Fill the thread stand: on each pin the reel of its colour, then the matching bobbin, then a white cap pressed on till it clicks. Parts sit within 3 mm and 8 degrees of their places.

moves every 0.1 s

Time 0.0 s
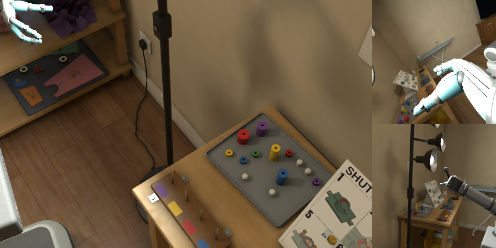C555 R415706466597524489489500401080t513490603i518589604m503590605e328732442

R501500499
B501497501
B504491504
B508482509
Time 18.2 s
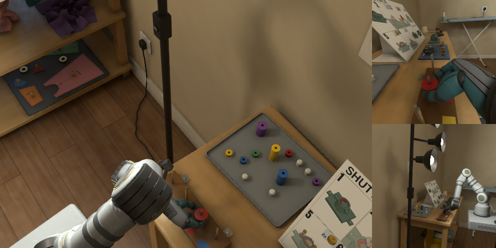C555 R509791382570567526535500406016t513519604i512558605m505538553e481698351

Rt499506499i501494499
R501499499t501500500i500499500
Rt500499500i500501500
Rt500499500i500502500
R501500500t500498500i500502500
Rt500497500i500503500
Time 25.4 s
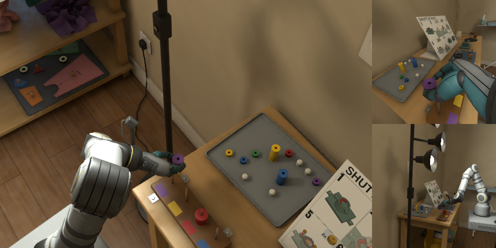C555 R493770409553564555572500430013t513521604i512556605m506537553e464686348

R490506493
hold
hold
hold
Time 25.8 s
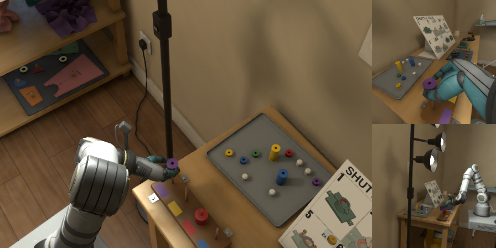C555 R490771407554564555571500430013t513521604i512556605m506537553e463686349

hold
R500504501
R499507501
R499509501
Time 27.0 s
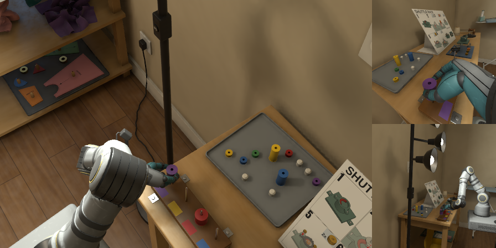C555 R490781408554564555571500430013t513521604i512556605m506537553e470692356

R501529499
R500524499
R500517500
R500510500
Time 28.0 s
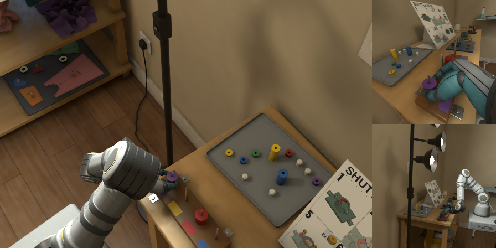C555 R490789407554564555571500430014t513520604i512557605m506537553e475699363

Rt500499500i500501500m500500501
Rt500498500i500502500
Rt500498500i500502500
Rt500494500i500506500m500500501
Rt500493500i500508500m500499504
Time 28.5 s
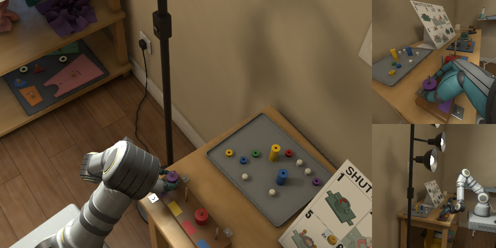C555 R490789408554564555571500430021t513516605i512562605m506537554e475699363

Rm500500505
Rm500500505
R500499499t500501500i501500500m500500505
R501493500t500501500e499496493
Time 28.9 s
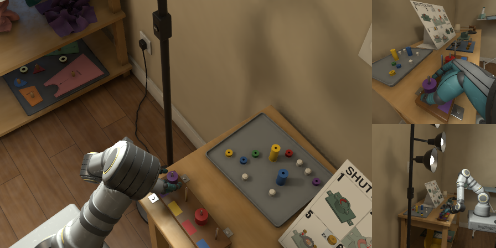C555 R490789407554564555571500430026t513513604i513566605m506537561e475699363

R502485500i500499500e495490488
R509474501e490482479
R518467502500501500500e486476472
R536468502499503500500
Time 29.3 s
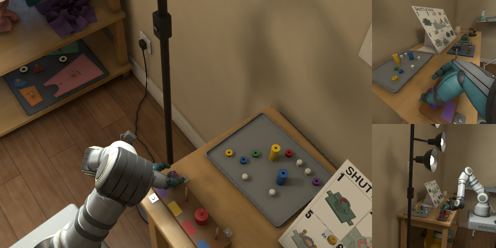C555 R493781408554564554571500429025t513513604i512566605m506537562e473694357

R552474502499504501500
R565483500499505501500
R571491498500506501500
R573497496500506500500
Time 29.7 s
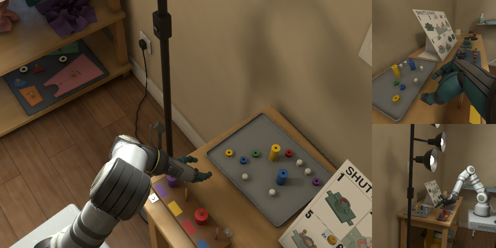C555 R512776409556566550567500425025t513513604i512566605m506537562e472691350

R574502495499507500500
R574505494499507501500e527519494
R574507494499507501500e528523495
R572508494499506501500
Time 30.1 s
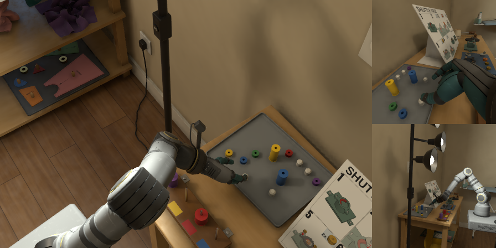C555 R535777407559567545561500421025t513513604i512566605m506537562e479696348

R567510493500505500500
R558511495
R547511496
R534510499
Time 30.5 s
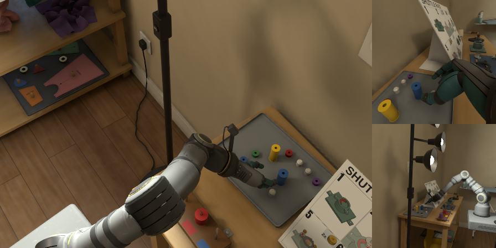C555 R553780406560567543558500419025t513513604i512566605m506537562e486703348

R522509501
R512507501500500500500
hold
hold
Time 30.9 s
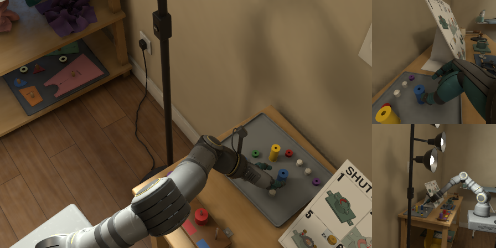C555 R557783407560567543558500419025t513513604i512566605m506537562e489706349

hold
R500500500
hold
R501500501
R505504504
R510510507
R514515510
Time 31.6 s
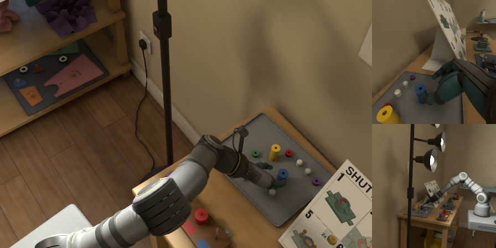C555 R558784408560567543558500419025t513513604i512566605m506537562e489708350

R516518511
R514517509
R510513506t500503500i500497500
R506509503t500505500i500495500
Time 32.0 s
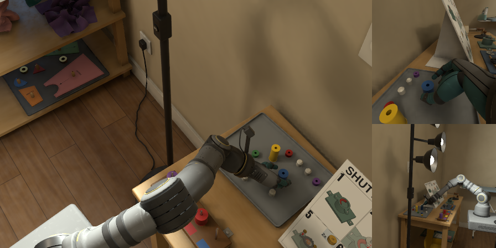C555 R563789411560567543558500419025t513513605i512565605m506537562e492714353

Ri500495500
Rt500504500i500495500
Rt500504500i500495500
R500500500t500504500i500495500
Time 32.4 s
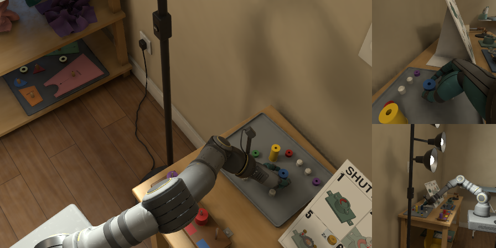C555 R564790411560567543558500419016t513519605i512559605m506537562e493715353

Rt500504500i500495500
Rt500505500i501495500
Rt500502499i501498499
R500499500t500506498i501494498m500500499
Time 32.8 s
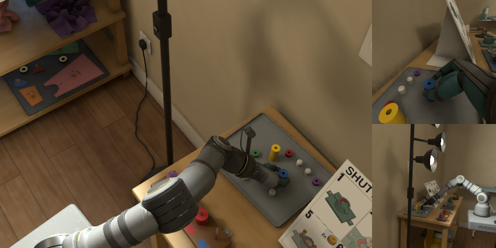C555 R563790411560567543558500419013t513521605i513556606m506537562e493715353

R499494499t500510497i501490497m500500497
R496488496500501500500t501511497i501489497
R489482490t501510498m500500497
R481478483500503500500m500500497
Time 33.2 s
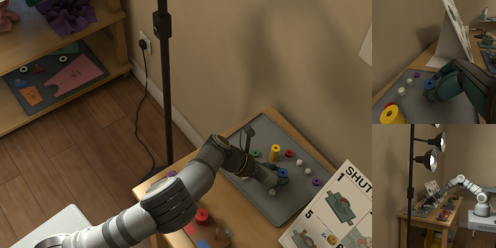C555 R562788410561567543558500418011t513522604i513555605m506537559e492713352

R470475474500505500500e485470482
R462474466499508500500m500500497
R455474461499511500500
R452474458499513500500
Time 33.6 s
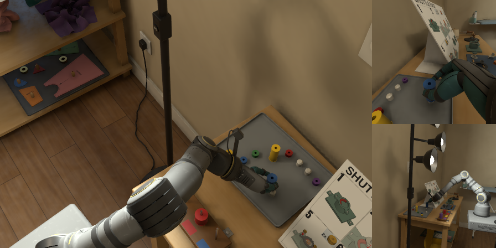C555 R552780401564567539552500415011t513522604i513555605m506537556e486702346

R451475457500514500500m500500498
R450476456500515500500
R450477456500514500500e458468487
R450479456499514500500m500501499
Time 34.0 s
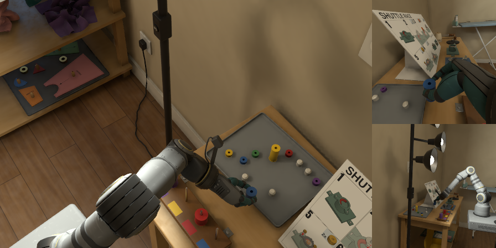C555 R537772387569566530539500408011t513522604i513555605m506537554e474691342

R452481458499512500500
R455484461499511501500
R461489466
R469495471499505501500
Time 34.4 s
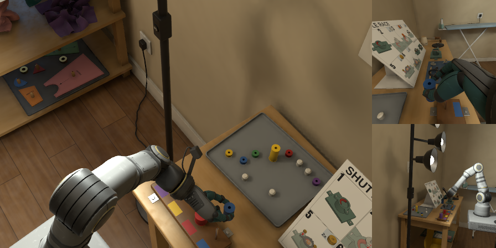C555 R523766374572566521528500404012t513522604i513555605m506538553e456682339

R479501480
R488505489
R495505495500501500500
hold
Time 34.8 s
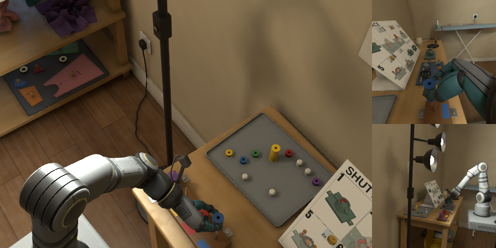C555 R517767369572567519527499404012t513522604i513555605m506538553e448680340

hold
hold
hold
R502503500
R503507500
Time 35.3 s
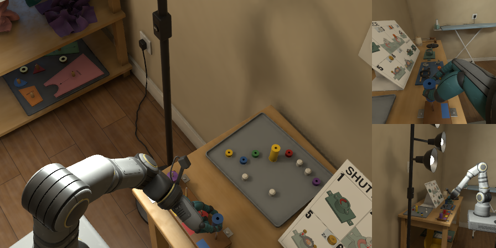C555 R517767369572566519526500403012t513522604i513555605m506538553e448680340

R503509500
R502508500
R501507500
R500507500
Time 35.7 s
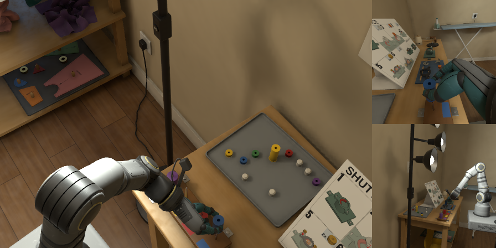C555 R518770369572566519526500403012t513522604i513555605m506538553e454681340

R500510500
R501514499
R501522500
R501530500
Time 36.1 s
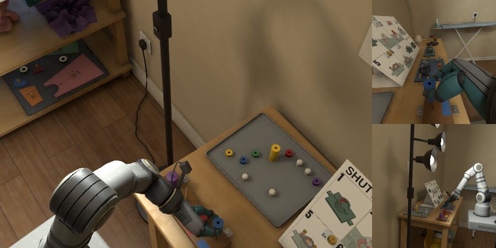C555 R518774369572566519526500403012t513522604i513555605m506538553e460683340

R500534500e547524503
R500534500
R500527500
R500520500
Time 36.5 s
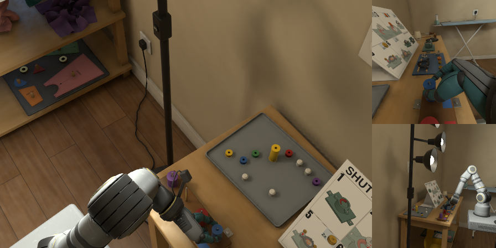C555 R518784369572566519526499403012t513522604i513555605m506538553e474691341

R500512500
hold
hold
hold
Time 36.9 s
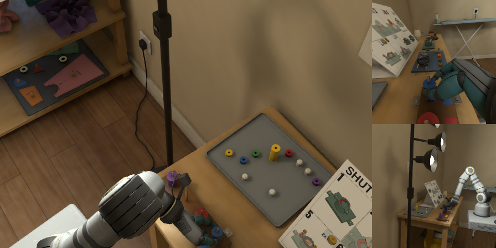C555 R518787369572566519526499403012t514522604i513555605m506538553e477693342

hold
R501500500t500505499i501495499
R501499500t499500500i500499500
Rt500499500i500501500
Rt500498500i500502500
Rt500498500i500502500
Rt500497500i500503500
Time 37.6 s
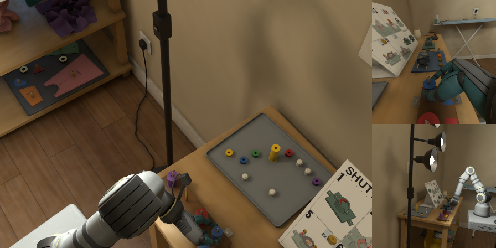C555 R518787369572566519526500403016t514519604i513557605m506538553e476693342

Rt500494500i500508500m500499503
Rt499494500m500499506
Rt499496500m500499506
Rm499500505
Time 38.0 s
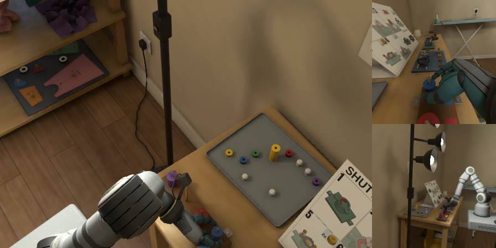C555 R518787369572566519526500403024t513513604i513565605m506536559e476693342

R500499500t500501500i500499500m499500504
R500493500t500501500i500499500
R502486502
R506478509500499500500
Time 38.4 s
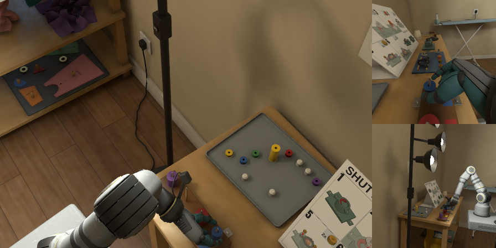C555 R518785369572566519526500403023t513514604i513564605m505536562e475691342

R513473518500497500500
R522475531500493500500
R530480543500490500500e505503502
R535488552501486499500e517512506
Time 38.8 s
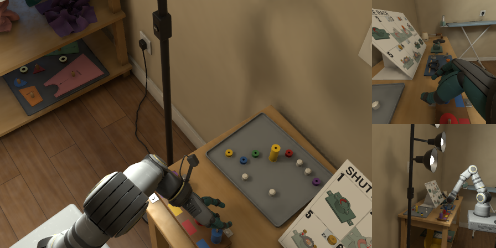C555 R524777379571567524533499406023t513514604i513564605m505536562e471689341

R538493556501485499500e524517509
R539498557501483499500e525520511
R540500558501483499500
R540503558501482499500
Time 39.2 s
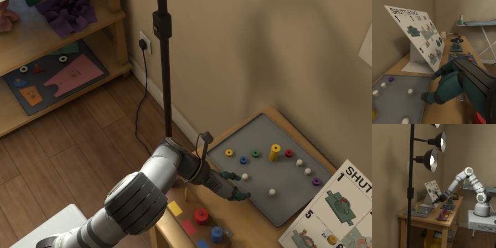C555 R536776397566566536548500412023t513514604i513564605m505536562e479695345

R540504557501483499500
R539506555501484499500
R537507552501487499500
R532508545501490499500
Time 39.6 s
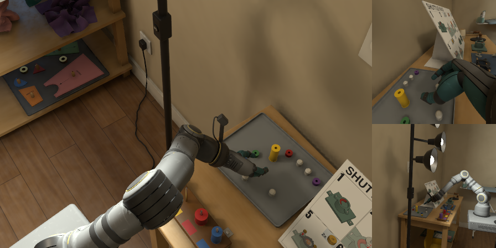C555 R548778415560565547562500421023t513514604i513564605m505536562e485703351

R527508537
R520508525
R514507517
Re506512505
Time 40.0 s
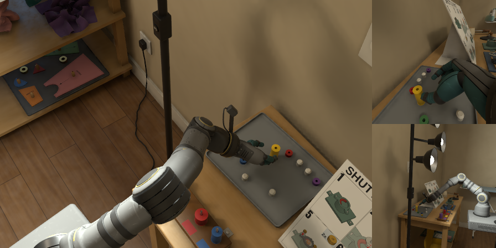C555 R554780424558565549564500424023t513514604i513564605m505536562e488710356

hold
R501501501
hold
hold
R505505504
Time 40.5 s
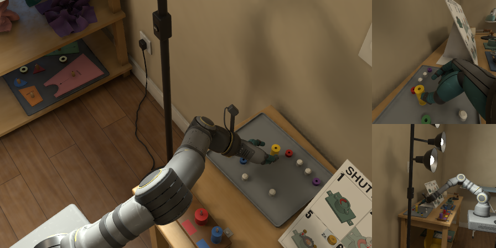C555 R554781424558565549565500424023t513514604i513564605m505536562e489711356

R510510508500500499500
R514516511
R515518512
R513516510
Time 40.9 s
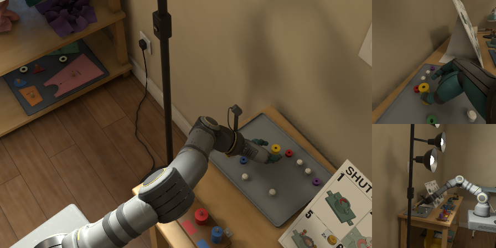C555 R558785427559564549564500424023t513514604i513564605m505536562e491716360

R510513508t500503500i500498500
R506508504t500505500i500495500
R503505502
Rt500504500i500495500
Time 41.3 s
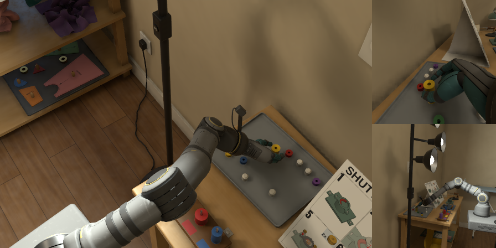C555 R560788429559564549564500424018t513518605i513561605m505536562e492720362

Rt500504500i500495500
Rt500504500
Rt500504500i500495500
Rt500504500i500495500
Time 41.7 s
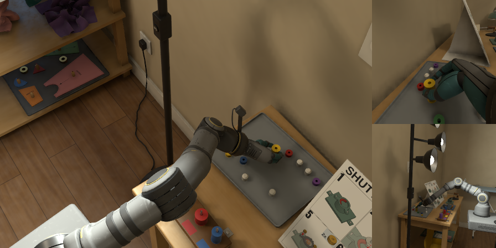C555 R560789429559564549565500424011t513522605i513556605m505536562e492721362

Rt499504500i500495500
R500498500t499503499i500497499
R498494499t500507498i501493498m500500498
R495489497t501511496i501490496m500500497
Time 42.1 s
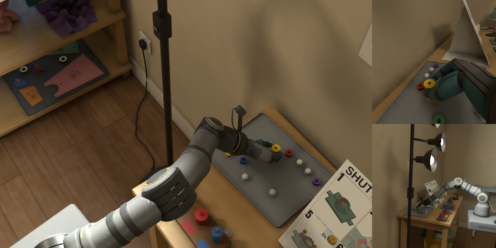C555 R560788429559564549565500424010t512523605i513554605m505536562e492720362

R488483492
R479479487t501512497i501489497m500500497
R467476481500501500500i502489497
R457474476500503500500m500500497
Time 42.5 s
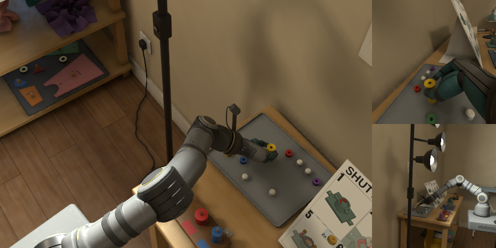C555 R555782426559564549565500424008t513524604i513554605m505537558e490713358

R450474472500504500500e481462480
R447475470500506500500
R446476469500506500500m500500498
R445477469499506500500
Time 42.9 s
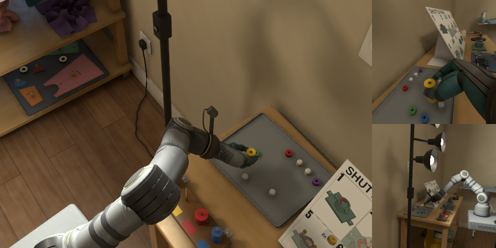C555 R539774417561563547561500421008t513524604i513554605m505537556e483701352

R444478468499506500500
R444479468499507501500m500501498
R444480468499507501500e461470485
R444481468500506501500e457471485
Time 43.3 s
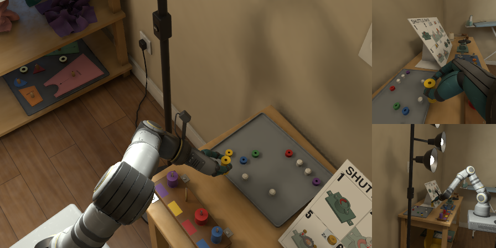C555 R522768407564564543556500417009t513524604i513554605m505537553e472690347

R446482469500505500500e452473486
R449485471500505500500t502510498e445475488
R457490475
R465496480
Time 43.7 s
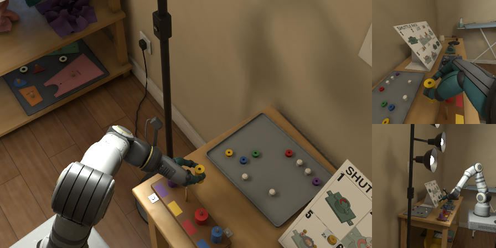C555 R505762398566563540552501414009t513524604i513554605m505538553e456682343

R477502486
R487505492
R494505497499500501500
R498503499
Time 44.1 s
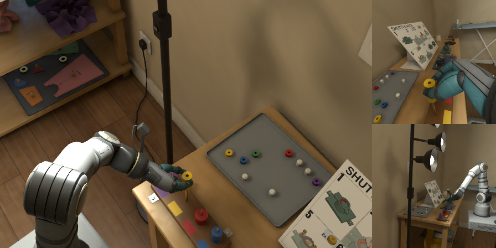C555 R499763394566564539551500414009t513524605i513554605m505538553e448680342

hold
hold
hold
R501503501
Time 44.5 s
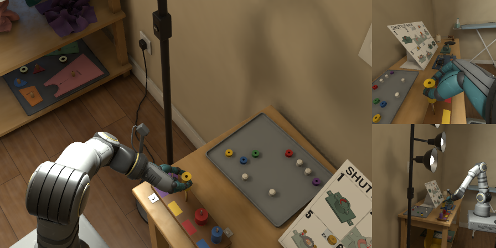C555 R499764394566564539551500414009t513524605i513554605m505538553e448680342

R501506502
R501508502
R501508501
R501507501
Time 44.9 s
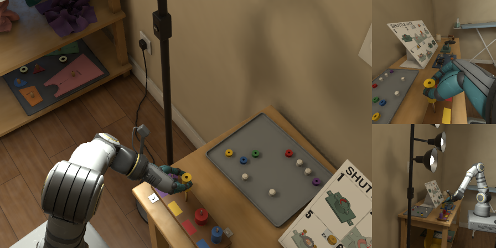C555 R499766394566564539551500414009t513524605i513554605m505538553e454682343

R501507500
R501508500
R501511500
R500517500
